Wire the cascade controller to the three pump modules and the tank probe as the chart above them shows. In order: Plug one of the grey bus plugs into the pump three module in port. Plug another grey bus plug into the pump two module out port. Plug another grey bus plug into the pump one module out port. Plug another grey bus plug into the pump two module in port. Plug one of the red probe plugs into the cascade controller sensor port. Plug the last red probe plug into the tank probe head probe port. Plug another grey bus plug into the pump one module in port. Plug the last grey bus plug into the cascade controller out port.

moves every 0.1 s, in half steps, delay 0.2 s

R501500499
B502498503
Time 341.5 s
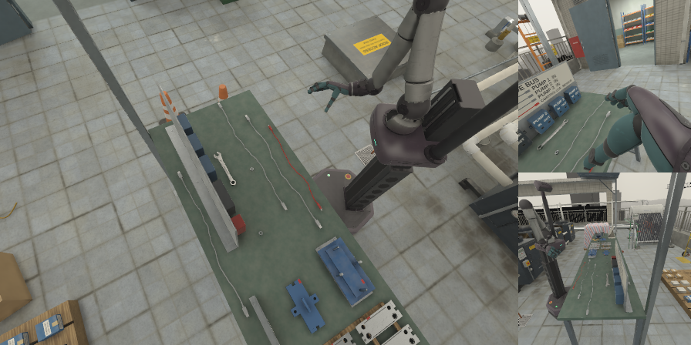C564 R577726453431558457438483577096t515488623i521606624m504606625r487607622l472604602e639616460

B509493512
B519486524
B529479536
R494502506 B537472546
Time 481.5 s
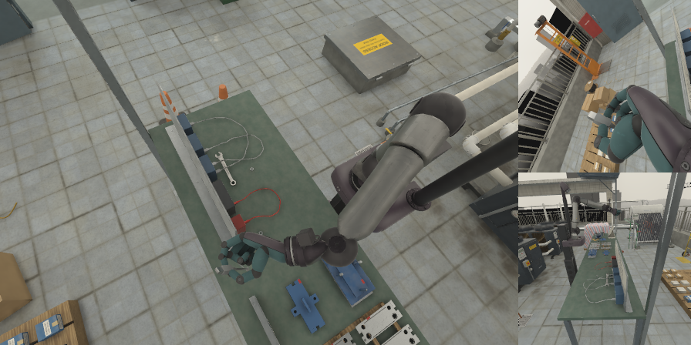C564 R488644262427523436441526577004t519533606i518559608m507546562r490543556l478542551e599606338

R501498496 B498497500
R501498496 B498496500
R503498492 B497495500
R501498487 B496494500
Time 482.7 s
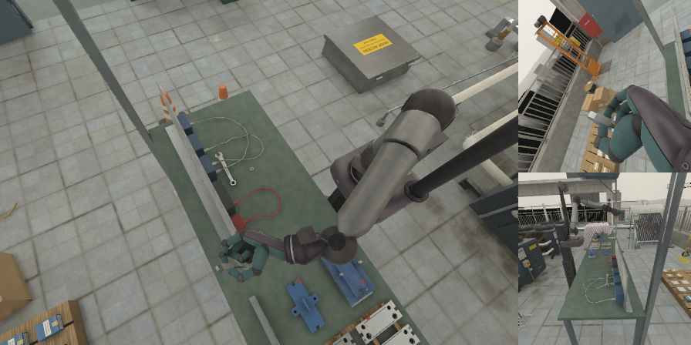C564 R488644263427523436441525577004t519533606i518559608m507546562r490543556l478542551e595607343

R501498465 B492487500
R501498462 B492486500
R501498459 B492486500
R503498458 B492486500
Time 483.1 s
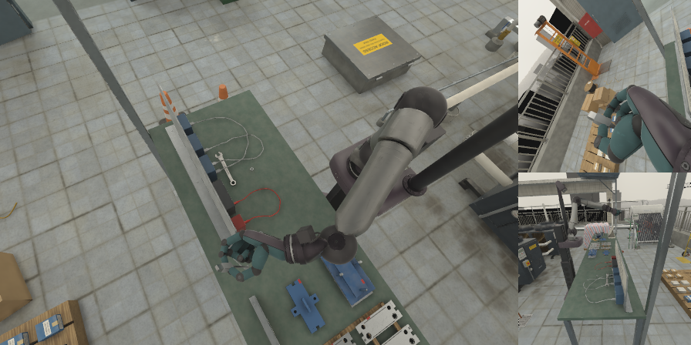C564 R488644263426523436441525577004t519533606i518559608m507546562r490543556l478542551e592609346

R501498459 B492486500
R503498458 B491485500
R501496456 B491484500
R501498456 B491485500
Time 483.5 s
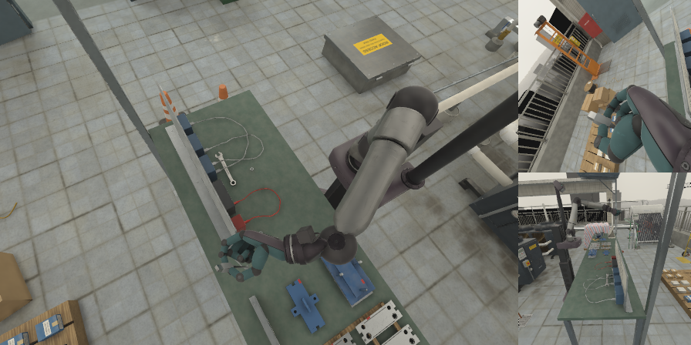C564 R488644263427523436441526577004t519533606i518559608m507546562r490543556l478542551e589611348

R501498456 B492485500
R501500456 B492485500
R501498456e490520462 B491485500
R501498459 B491486500
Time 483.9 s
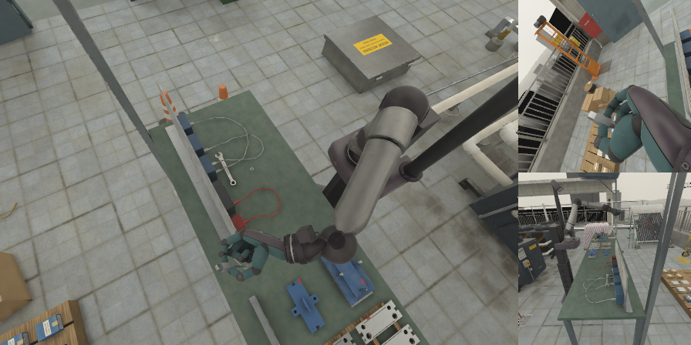C564 R488644263426523436441526577004t519533606i518559608m507546562r490543556l478542551e586614350

R503498460t500509495 B492486500
R503498460 B493486501
R500500460 B493487501
R500498463 B492487500
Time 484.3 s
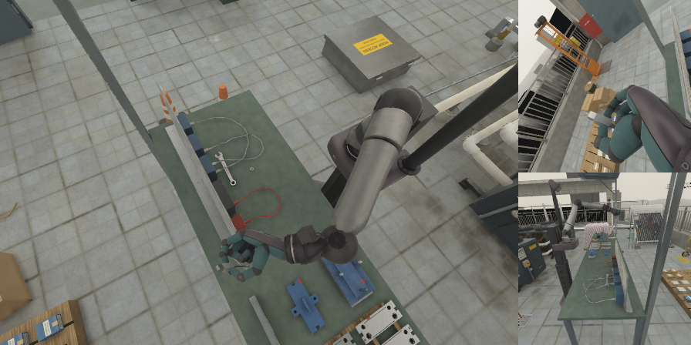C564 R488644263427523436441526577004t518533606i518559608m507546562r490543556l478542551e585617351

R504498465 B493488499
R504496467 B493489500
R501498470 B494490500
R500500472 B494490500
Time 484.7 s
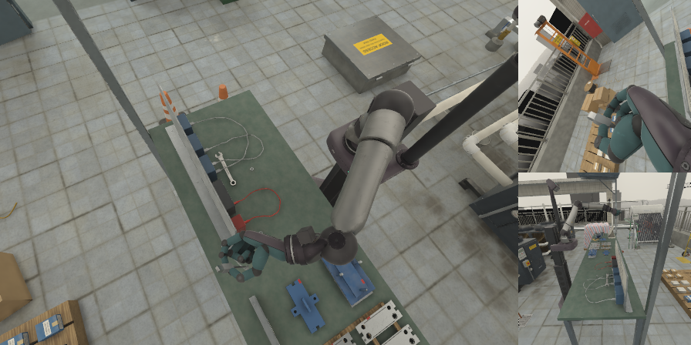C564 R488644263427523436441526577004t518533606i518559608m507546562r490543556l478542551e583620353

R501498476 B495491500
R501498479 B496492500
R503498480 B496493500
R501498482 B497494500
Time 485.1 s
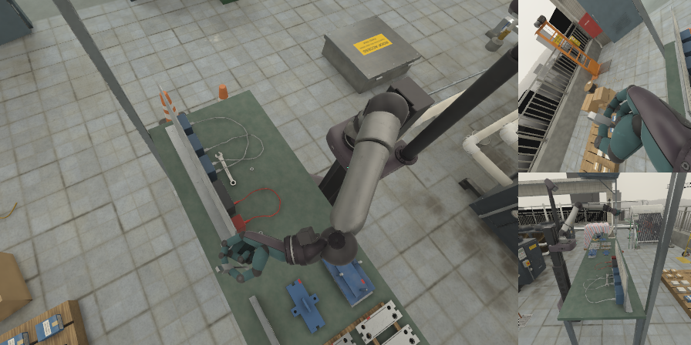C564 R488644263427523436441526577004t518533606i518559608m507546562r490543556l478542551e582623353

R501498487 B497495500
R500496492 B498497500
R500498494 B498498500
hold
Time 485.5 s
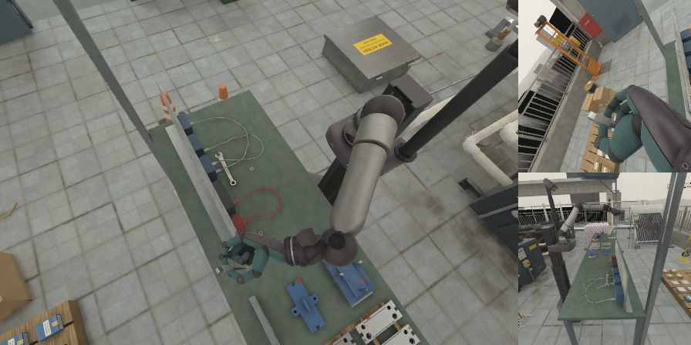C564 R488644262427523436441526577004t518533606i518559608m507546562r490543556l478542551e581625353

hold
hold
hold
hold
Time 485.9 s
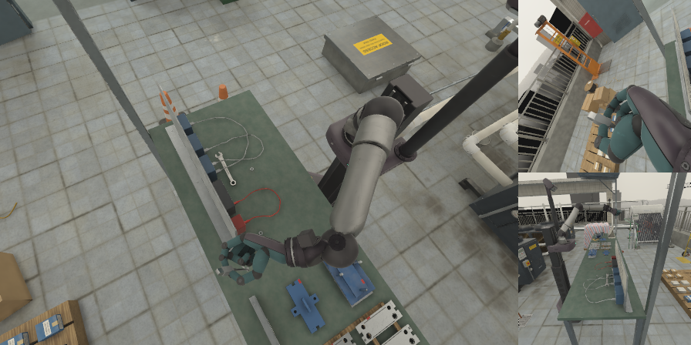C564 R488644262427523436441526577004t518533606i518559608m507546562r490543556l478542551e581625353

R504484510496504499500
R508466514492510494500
R516438524484518490500
R523416534477526486500
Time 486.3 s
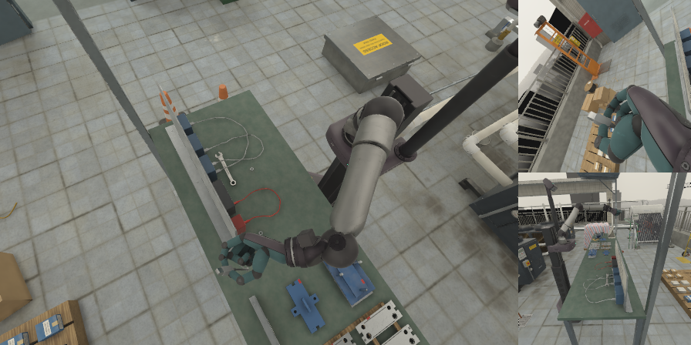C564 R488642262426522437443527577004t518533606i518559608m507546562r490543556l478542551e581625353

R535408547475532483500
R547412558470536482500
R564430569469538480500
R578450581467538479500t501511494i502489494
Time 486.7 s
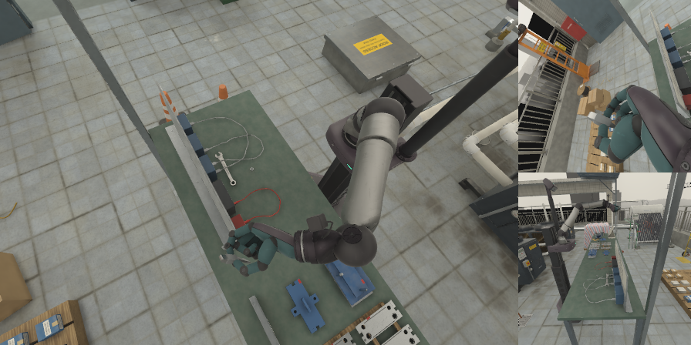C564 R492630268418521446457541581004t518533606i518559608m507546562r490543556l478542551e582625352

R593472591467538479500t501513493i503487493
R605488599467538479500t501514492i503486492
R610498605469538480500t501516491i502484490
R613504605469538480500t503517490i501483488
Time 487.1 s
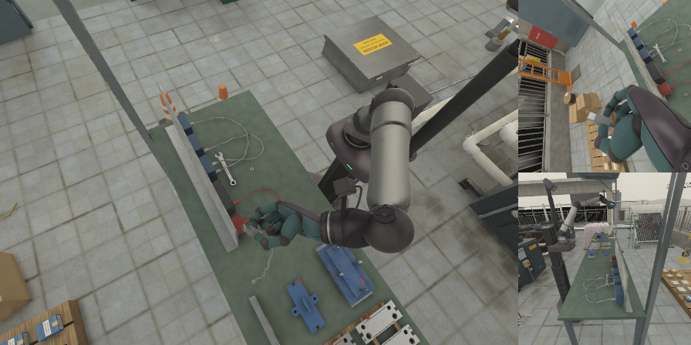C564 R505624281411522460479559578003t517534606i522559609m507546562r490543556l478542551e588619359

R612506606470540479500t503518489i501482487
R612508606469540477500t504518489
R612508606469540477500
R612508606467540479500
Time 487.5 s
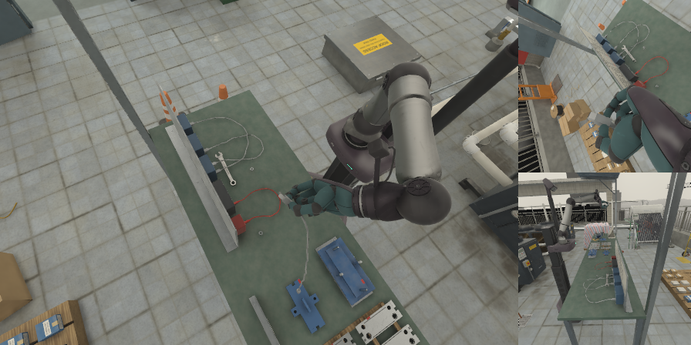C564 R525625299407527476504574567004t517534606i519559609m507546562r490543556l478542551e595611371

R613506607467540479500
R613506607467540479500
R612506606469540477500
R609508606469540477500
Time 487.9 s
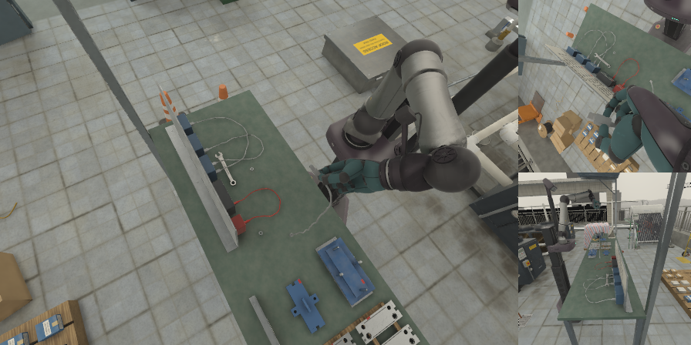C564 R540626313406533488522582553004t517534606i519559609m507546562r490543556l478542551e602606385

R599512602469538477500
R585520602470538479500
R557538599477530480500
R525556599489520483500
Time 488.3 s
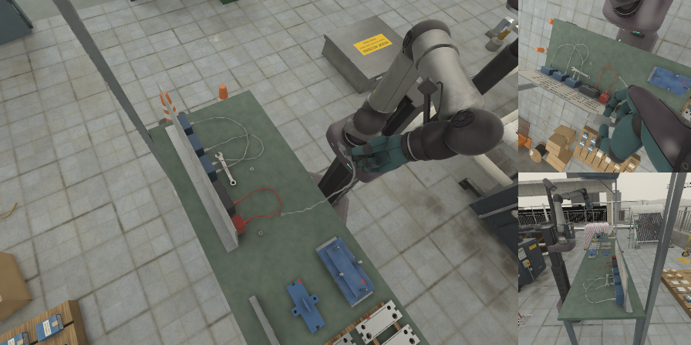C564 R556628329409542500540586533004t517534606i519559609m507546562r490543556l478542551e610604399

R487578592503508486500
R455592582513496487500
R429602574518490490500
R417606566521486490500
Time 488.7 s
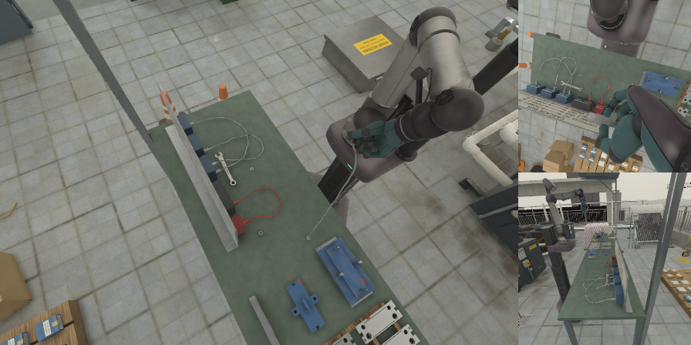C564 R556640345413550506549582529004t517534606i519559609m507546562r490543556l478542551e617605410

R411608564523486492500
R408608561521486493500
R409606559521486493500
R415600557520486494500t504518489
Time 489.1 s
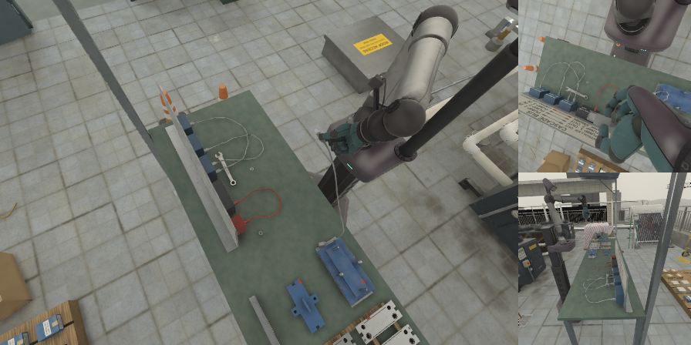C564 R544655353415552506550577540004t517534606i519559609m507546562r490543556l478542551e619605411

R429582548517488494500
R449562537513492496500
R469536525
R486518514
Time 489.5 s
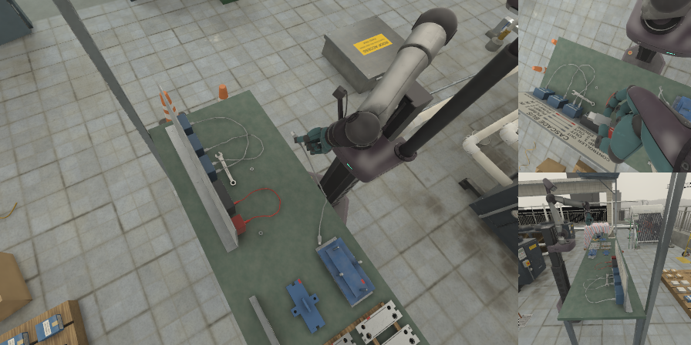C564 R532669360416555506550571551004t518534606i519559609m507546562r490543556l478542551e616604407

Rt504515492i502485490
Rt503510495i501489494m500500499r500501499
R500500503t503508496i501491495
Rt502508496m500499500
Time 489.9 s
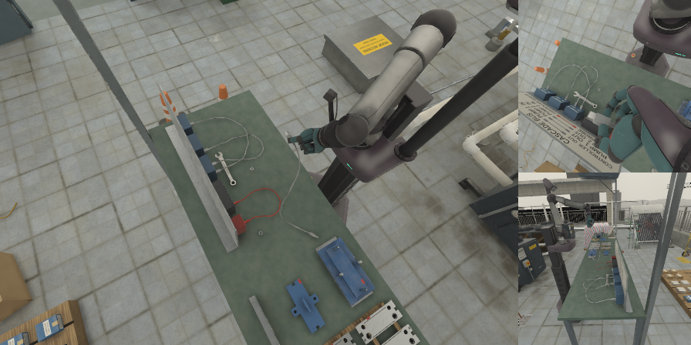C564 R530672362417555506550570552004t519533606i519559609m507546562r490543555l478542551e616604406

Ri501491495m500500501
hold
hold
R500500500
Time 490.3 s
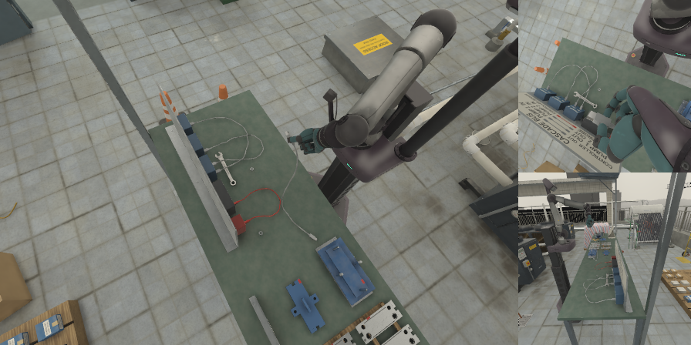C564 R530672362417555506550570552004t520533606i518559608m507545562r490544555l478542551e615604406

hold
hold
hold
hold
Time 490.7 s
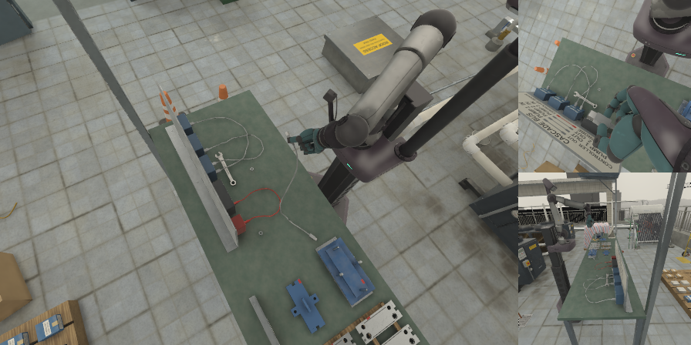C564 R530672362417555506550570552004t520533606i518559608m507545562r490544555l478542551e615604406

R500498503
hold
hold
hold
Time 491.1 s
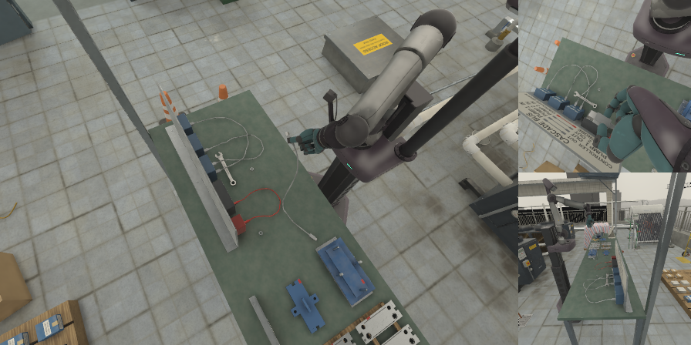C564 R530672361417555506550570552004t520533606i518559608m507545562r490544555l478542551e615604406

hold
hold
B500495500
Rt500508496r500500501 B501484500
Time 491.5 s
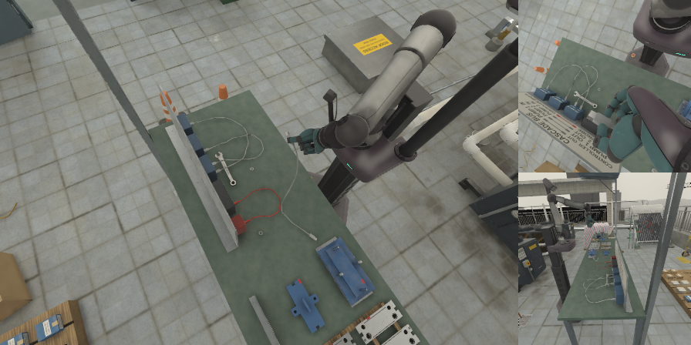C564 R530672362417555506550570552004t520533606i518559608m507545562r490544555l478542551e615604406

B503470500
B504457500
B505447500
B505440500
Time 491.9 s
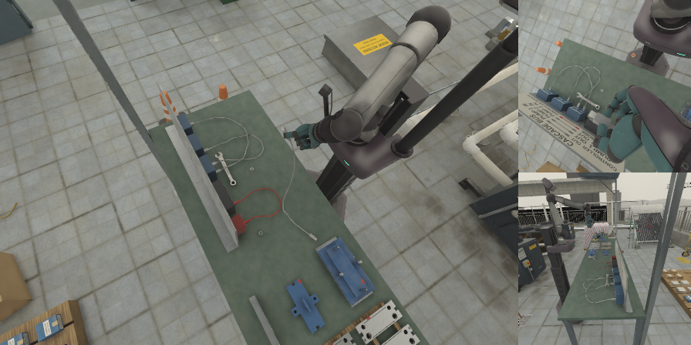C564 R524672370417555506550570552004t520533606i518559608m507545562r490543556l478542551e609604415

R501500499500498500500 B505438501
R501500499 B505439501
B505445500
B504453500
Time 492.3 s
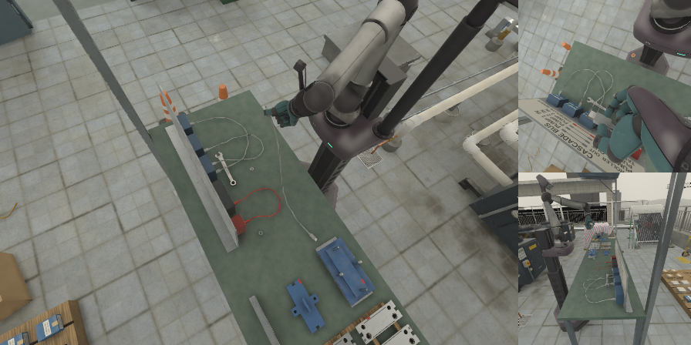C564 R507672395417555505549570552004t520533606i518559608m507545562r490543556l478542551e594604436

Rt499508496 B503464500
B502478500
B501492500
hold
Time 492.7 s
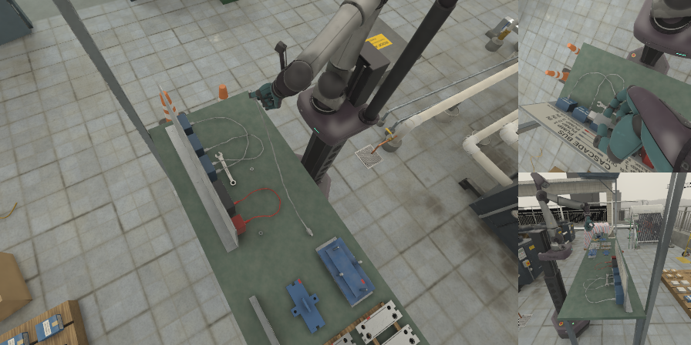C564 R499672407417555505549570552004t519533606i518559608m507545562r490543556l478542551e585604450

hold
hold
hold
hold
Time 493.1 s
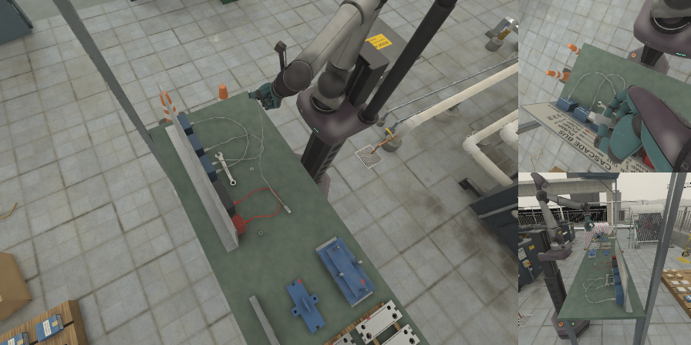C564 R500672404417555505549570553004t519533606i518559609m507545562r490543556l478542551e585604449

hold
hold
hold
hold
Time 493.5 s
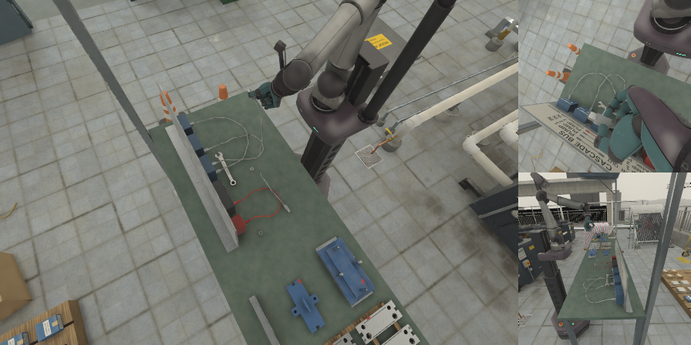C564 R500672405417555505549570552004t519533606i518559609m507545562r490543556l478542551e585604450

hold
hold
hold
R499520507507496499500
R496544513513490496500
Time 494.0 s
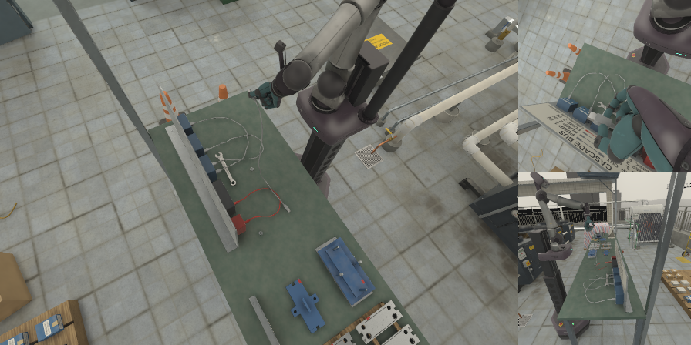C564 R500672405417555505549570552004t519533606i518559609m507545562r490543556l478542551e585604450

R494580520524484493500
R492606525533478490500
R489624531540476489500
R486632534541474487500t500509496i502490494
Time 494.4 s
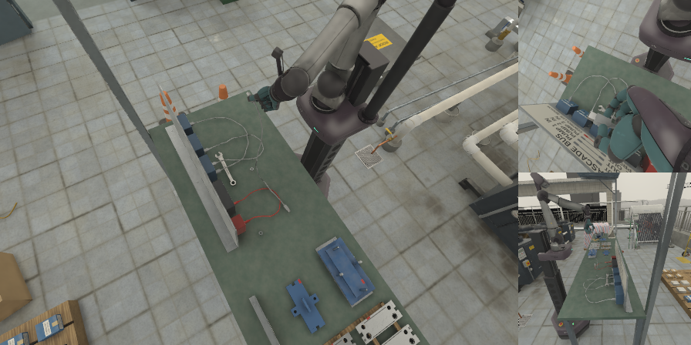C564 R499684408418557506546560565004t519533606i518559609m507545562r490543556l478542551e582604446

R483632537542472486500t500511494i503488492
R480632540542472486500t500513493i503486491
R476628544544472487500t501515492i503485490
R472626548542470486500t502517491i502483489
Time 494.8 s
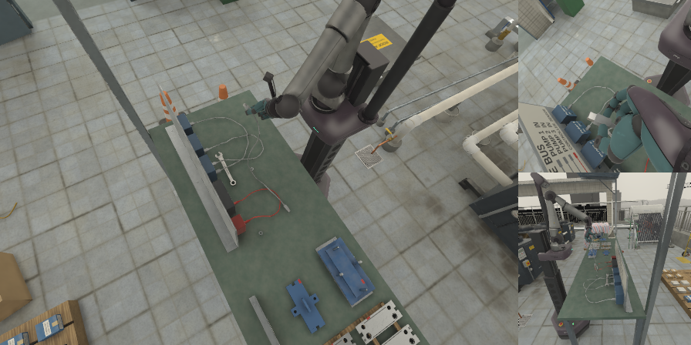C564 R496705413421561508539540583004t518533606i520559608m507545562r490543556l478542551e572605435

R466626551537468486500t502518489i503481487
R462624558531466486500
R455624565523464486500
R449622571517462486500
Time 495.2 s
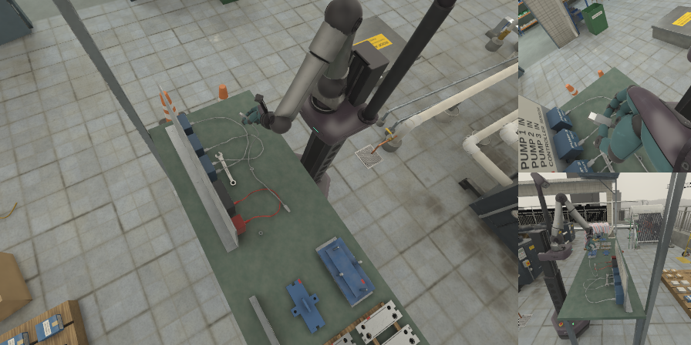C564 R491722419424565508528521594004t518533606i519559609m507545562r490543556l478542551e558611420

R445618575513462484500
R441614579513462484500
R438610582513462484500
R434608586511462486500
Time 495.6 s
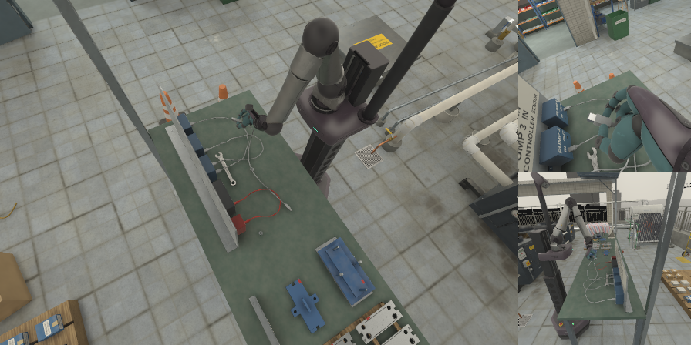C564 R483741430429570499510511599004t517534606i520559609m507545562r490543556l478542551e543621411

R431606586510462484500
R429606588510462484500
R428604589511462483500
R426604588511462486500t503518490i503481487
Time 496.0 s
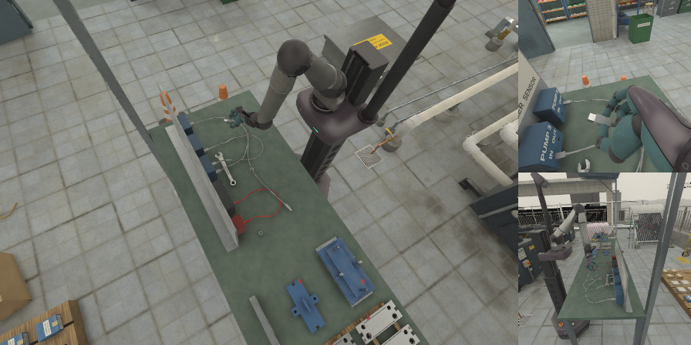C564 R471760444437577489488504599004t517534606i520559609m507545562r490543556l478542551e526634408

R419602581511462486500
R414598569511462486500
R409588554510464487500
R409576537510468490500
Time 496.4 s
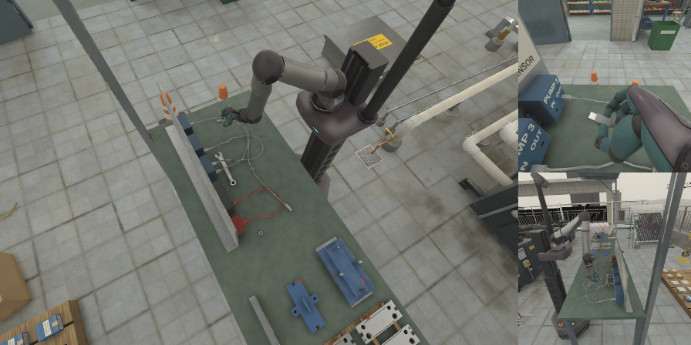C564 R461775454446582483470500596004t518533607i518559609m507545562r490543556l478542551e509650417

R409566520508474492500
R407558506507476493500
R407554494507478493500
R408548487507480493500
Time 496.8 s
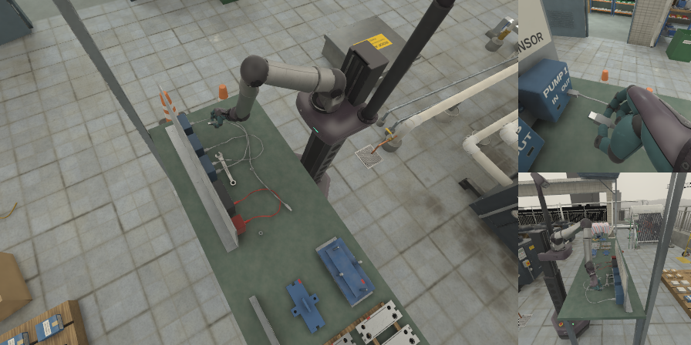C564 R445788459454586478454498589004t518533607i518559609m507545562r490543556l478542551e502661424

R421540486506484494500
R436530487504488496500
R458518492503492497500
Rt502517490i504483488
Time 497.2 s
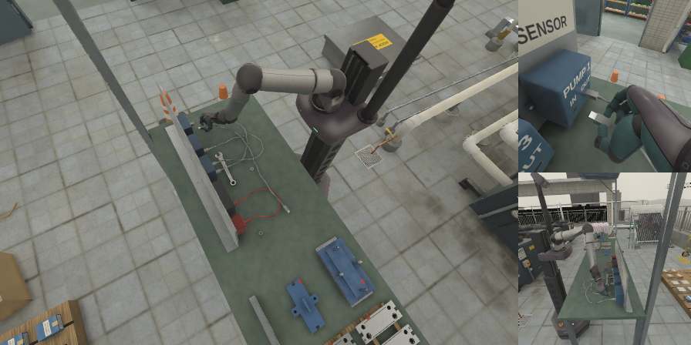C564 R434794457459588477447497585004t518533607i518559609m507546562r490543556l478542551e499670424

Rt501512493i503487492m500500499r500500499
R500500500t501508496i502491495
hold
Ri499491494
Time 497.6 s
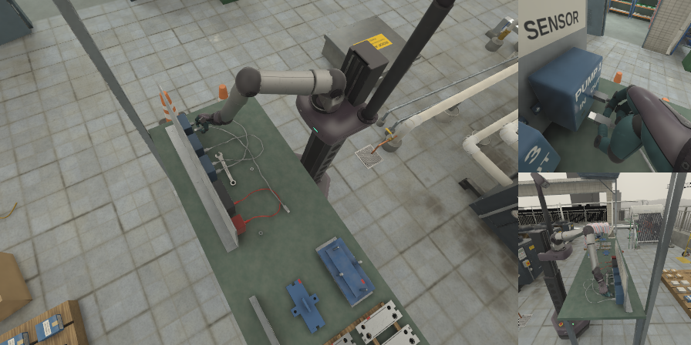C564 R431795456460589477445497584004t519533606i521559608m507546562r490543556l478542551e498672424

Rm500500501
hold
R503498500
hold
